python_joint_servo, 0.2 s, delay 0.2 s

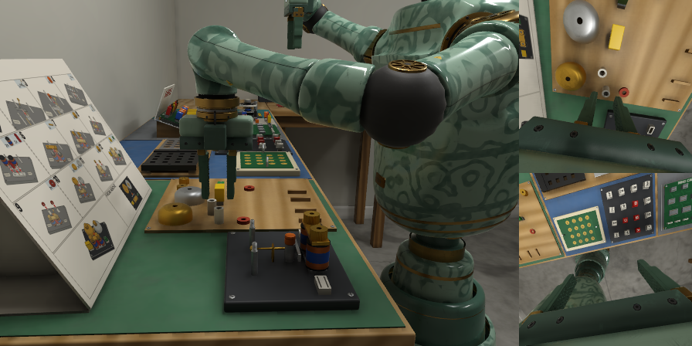R joints 132 58 -79 122 -110 145 -164, 332 -245 302, 0 0 -100, 0 -100 0, 110. L joints 81 46 -68 98 -145 125 -88, 516 250 56, 0 0 -100, -100 5 0, 29. Torso joints 292. Base. Camera 488 893 266, -6 -96 -27, -100 6 1
right.servo_j([2.296, 1.006, -1.373, 2.134, -1.920, 2.526, -2.859])
right.gripper.move(0.110)
left.servo_j([1.410, 0.795, -1.180, 1.707, -2.538, 2.181, -1.535])
left.gripper.move(0.029)
torso.move(0.292)
base.move(0.000, 0.000, 0.000)

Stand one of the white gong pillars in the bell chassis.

left.servo_j([1.357, 0.790, -1.179, 1.702, -2.548, 2.128, -1.503])
